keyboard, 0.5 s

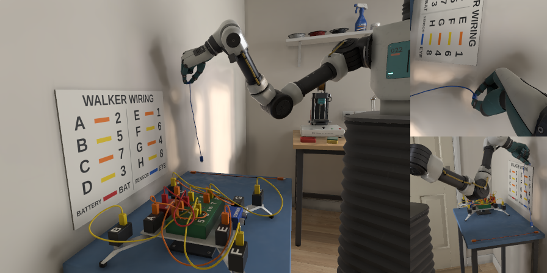R -59 -62 924, -30 69 65, -91 0 -42, 1, tips 14 35 124, 16 59 126, 6 45 64, -10 43 57, -22 41 52. Base. Camera 324, -1 16 99, 100 4 0

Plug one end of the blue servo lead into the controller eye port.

> d40 r5 s24 x1
